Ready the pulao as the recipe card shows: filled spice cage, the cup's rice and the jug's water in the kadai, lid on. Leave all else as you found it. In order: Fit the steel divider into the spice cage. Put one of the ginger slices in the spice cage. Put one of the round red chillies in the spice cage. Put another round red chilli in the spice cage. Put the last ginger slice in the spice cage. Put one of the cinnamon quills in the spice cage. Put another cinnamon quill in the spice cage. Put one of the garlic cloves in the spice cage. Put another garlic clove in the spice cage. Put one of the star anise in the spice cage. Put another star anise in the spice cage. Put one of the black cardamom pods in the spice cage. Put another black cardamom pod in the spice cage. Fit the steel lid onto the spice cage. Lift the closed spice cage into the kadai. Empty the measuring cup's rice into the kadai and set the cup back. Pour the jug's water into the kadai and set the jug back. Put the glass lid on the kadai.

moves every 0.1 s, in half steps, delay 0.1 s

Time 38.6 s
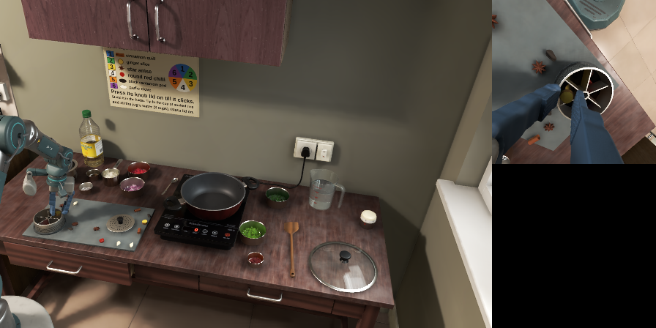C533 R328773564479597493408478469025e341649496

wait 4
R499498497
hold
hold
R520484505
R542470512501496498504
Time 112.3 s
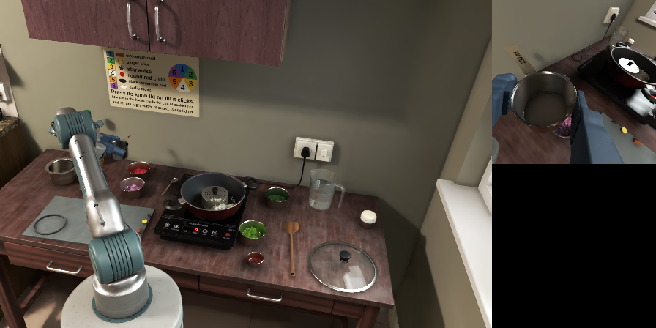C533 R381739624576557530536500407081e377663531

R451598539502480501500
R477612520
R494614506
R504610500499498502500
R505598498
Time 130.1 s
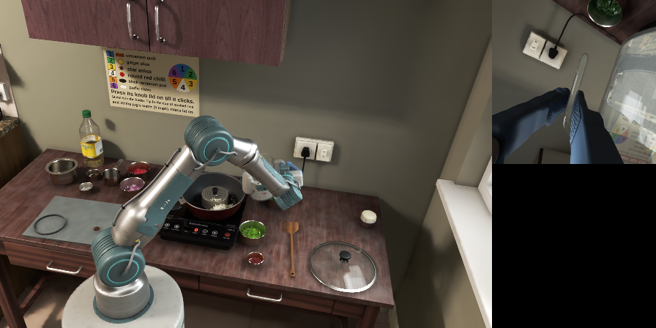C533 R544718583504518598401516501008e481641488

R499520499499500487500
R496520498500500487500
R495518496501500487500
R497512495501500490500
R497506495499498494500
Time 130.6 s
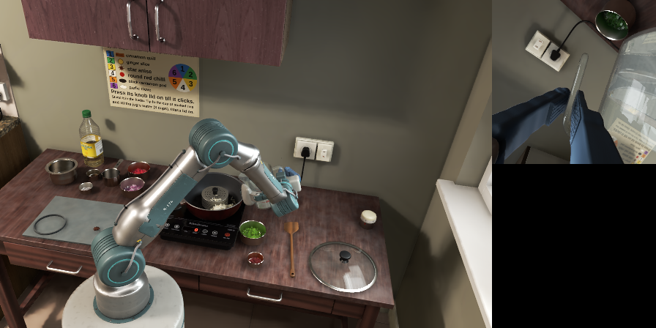C533 R544725584507516598405532502008e483644489

hold
R498498496499500503500
hold
hold
R496494497499500503500
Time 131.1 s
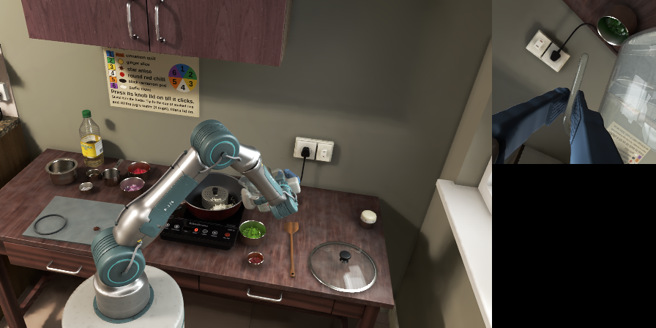C533 R544727583508516598407536501008e484644490

hold
hold
hold
hold
R495490491500500500500
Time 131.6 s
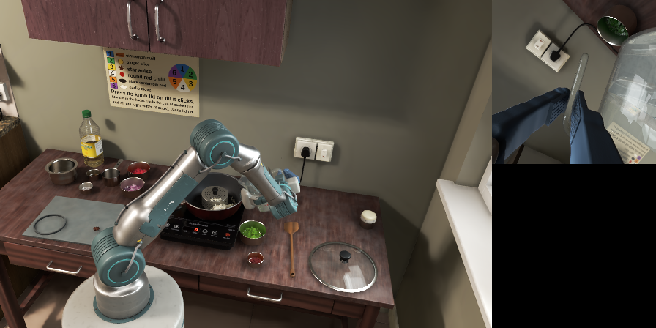C533 R544727583508516598407536501008e484644490

R490484485502500495500
R486482485501500488500
R482482491501500484500
R481482497501500482500
R480482497502498484500
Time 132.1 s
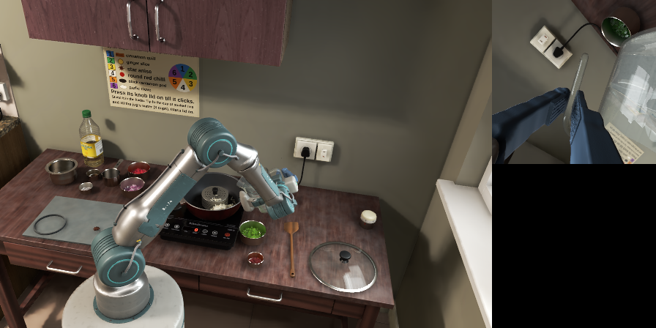C533 R541724581510514599412547502008e481642489

R482482496502498487500
R485482494500500487500
R488482495500500487500
R489482497501500489500
R489482499502500491500
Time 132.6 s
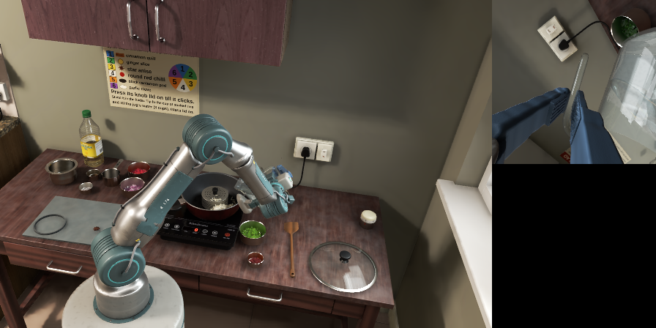C533 R538722581512512599419559503008e479640488

R489482497500498492500
R486482495499498490500
R486482495501500489500
R487484497502500489500
R487484499502500489500
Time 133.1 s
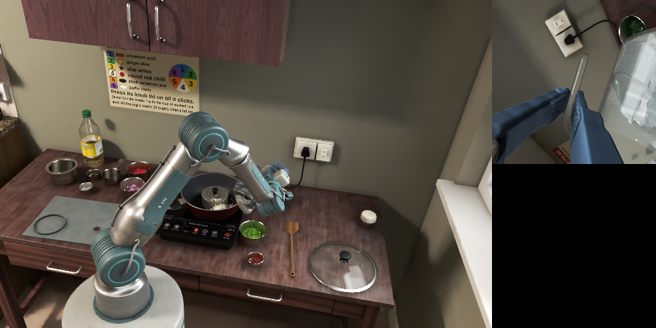C533 R535718581513509599427568503008e476637488

R485484497500500490500
R485482495500500490500
R485482495499500488500
R485484495501500487500
R483486497502500489500
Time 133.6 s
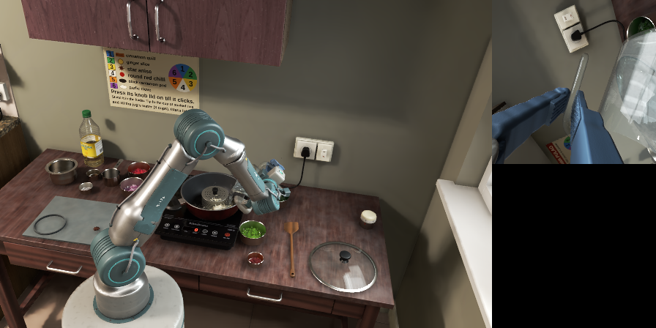C533 R532715581514507599436577504008e473635487

R483484497502498489500
R481484498500498488500
R481484495500500488500
R481486495502500487500
R481486497502500487500
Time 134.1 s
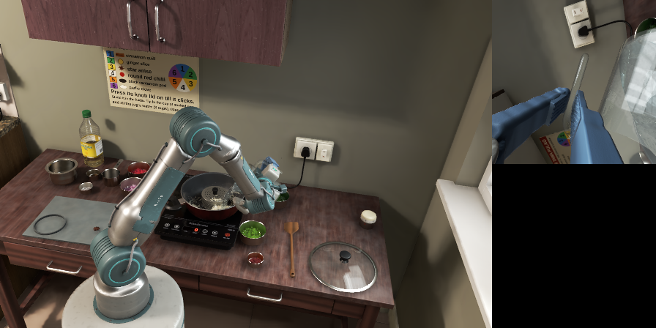C533 R529713580514504599444583504008e471634487

R481486497500500488500
R479484495500498488500
R479484493502498486500
R477484496502500486500
R475484498502500486500
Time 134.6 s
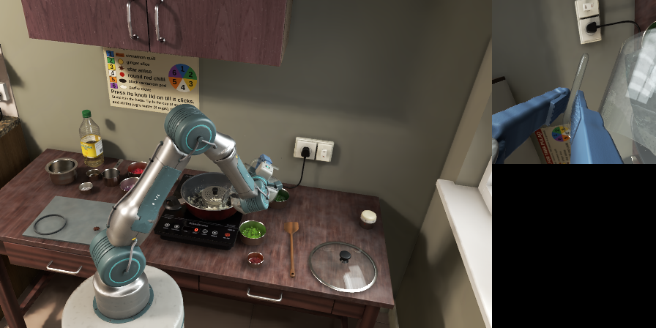C533 R523710580514501599457590505008e468632486

R473482496502500486500
R475484496502500486500
R475484496502500484500
R473486496500498484500
R473486496500498486500
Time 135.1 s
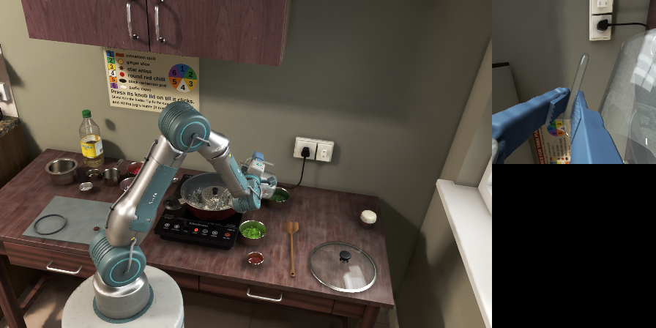C533 R518707580515498599468595507008e465630486

R473486496502500486500
R473488496502500484500
R471488496502500484500
R471488496502498484500
R471490496502498484500
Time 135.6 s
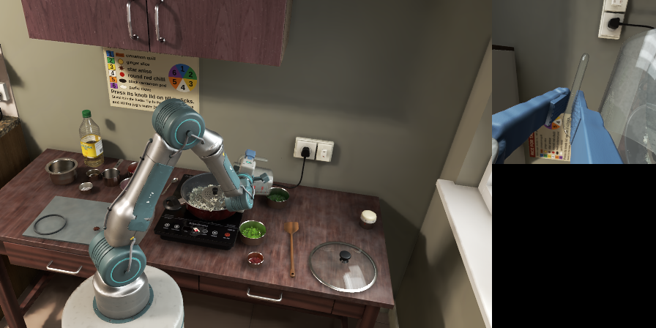C533 R511705579514495599482598507008e461628485

R473490495502500484500
R469490496500500484500
R465490494502500482500
R461488495503500477500
R457488495503500475500
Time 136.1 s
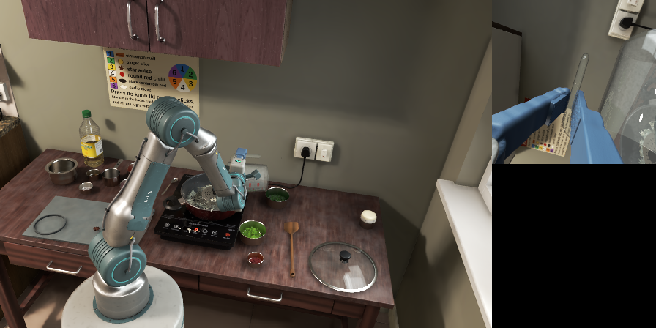C533 R504703579513492599497600508008e458627485

R455490496501498476500
R455492494503498475500
R455494494503498475500
R455494496503500475500
R463496495501500480500
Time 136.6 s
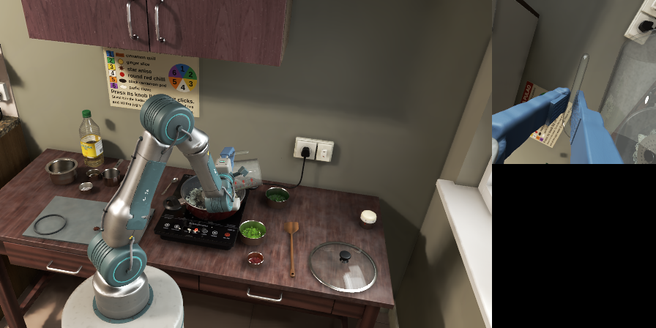C533 R492702578510487599520597511008e454625486

R473496495502498486500
hold
R496496497
R498496496500500498500
hold
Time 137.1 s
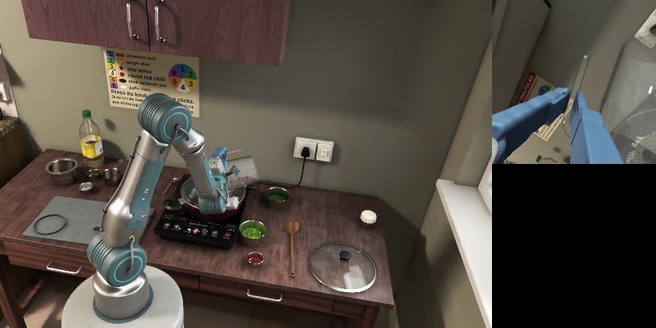C533 R488702577509485599528595512008e453625486

hold
hold
hold
hold
hold
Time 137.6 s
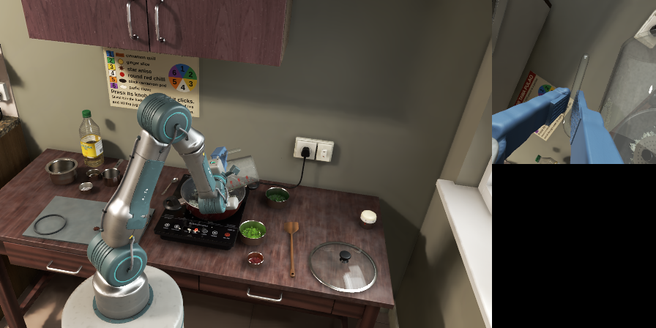C533 R488702577509486599529595511008e453625486

hold
R522496499500502512500
R549498502497502527500
R585506505496500547500
R610514506494500561500
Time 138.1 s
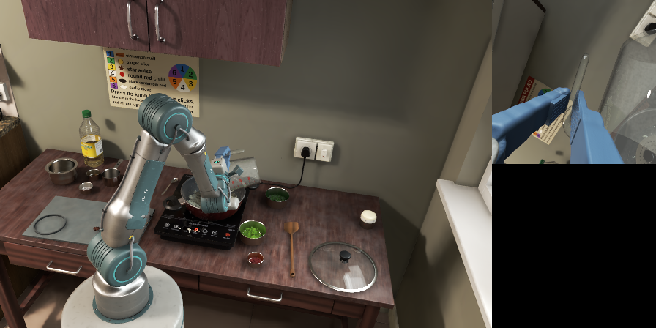C533 R494702578511488599516598510008e456626486

R622524505495502571500
R619532504494504571500
R611542505493504571500
R603548504494502573500
R589552501495502574500
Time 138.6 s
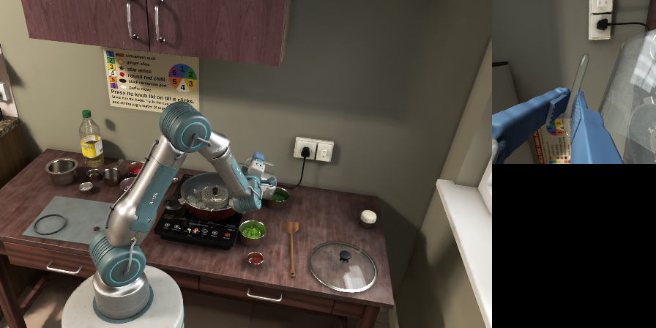C533 R521709580514500599461592505008e467631486

R577554502494502574500
R565552500493502572500
R555544500494502573500
R539516500495502566500
R523486498497502556500
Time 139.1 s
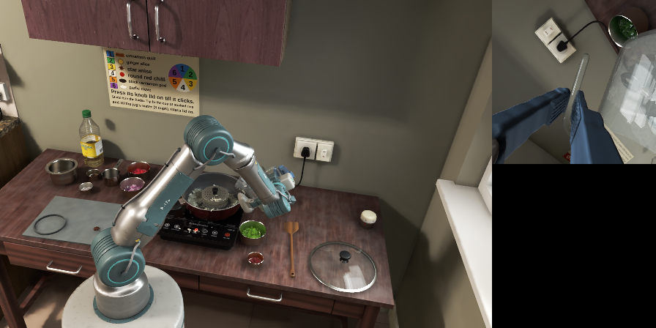C533 R541723581509514599413549501008e481641489

R511462499496504548500
R513452501496506543500
R536450510500514538500
R565456518500522534500
R586470526502526524500
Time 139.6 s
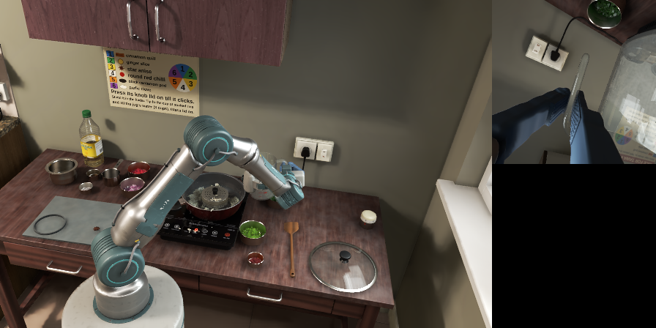C533 R549715583508520598400505507008e480640487

R597482527502528512500
R601490529503532504500
R600494527502532501500
R598494527500532500500
R596496526500532500500
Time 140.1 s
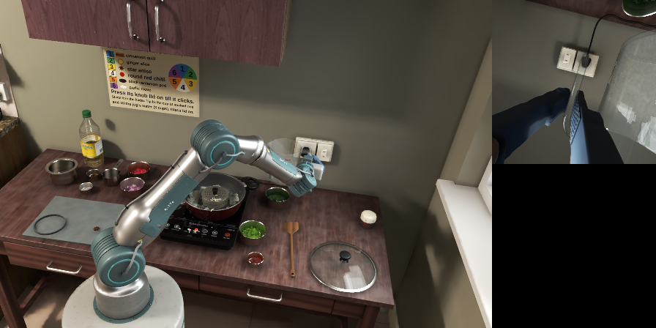C533 R572712591527521594404496529008e485646491

R592496529502532499500
R589496529502532499500
R589496529500532500500
R586498531500530500500
R583510530502530499500
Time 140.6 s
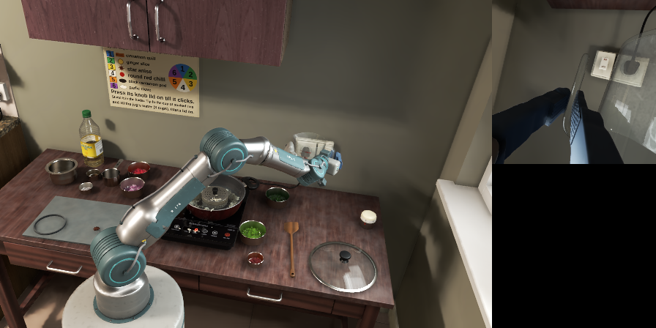C533 R598712600554522582417496556008e492659502

R580526530501530499500
R567560529501528499500
R551590524502522501500
R528610512
R510612503501504498500
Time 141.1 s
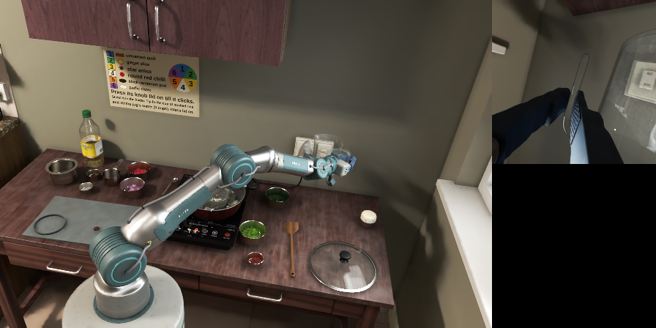C533 R616727608571521568432496573008e499681512

R498612496
R495612497
R497606498
R497594498500500503500
R497566498
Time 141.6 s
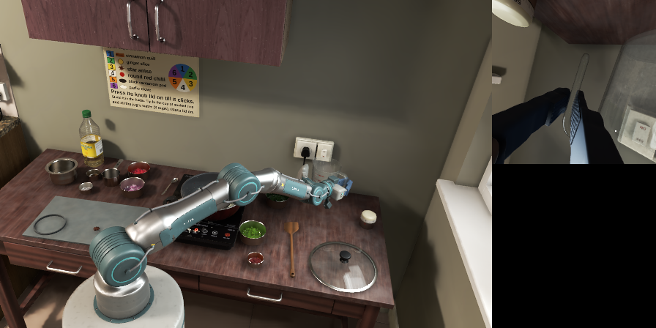C533 R617756608571521567432496573008e503699515

R495540497
R498520496
R498510496500500500528
hold
R497498498
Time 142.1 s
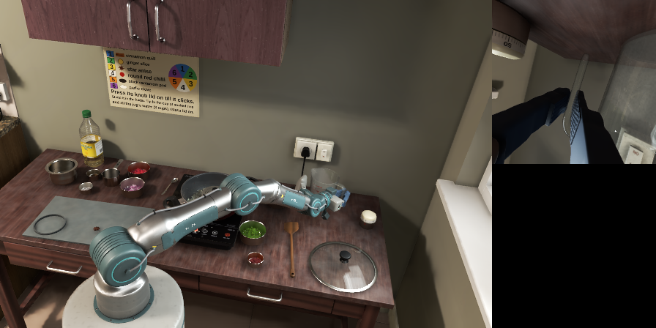C533 R617765608571521567432496573008e503704516

hold
hold
hold
hold
hold
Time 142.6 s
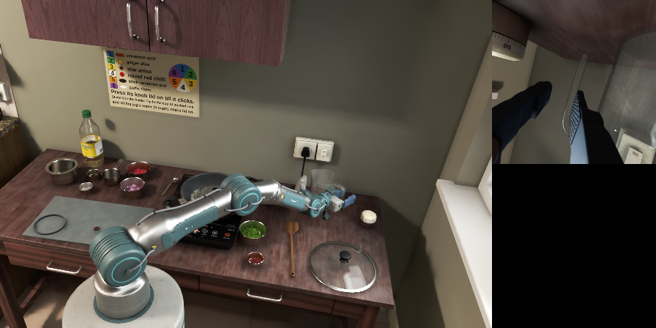C533 R617765608571521567432496573036e503704516

hold
hold
R494496501
R492496502
R489494502
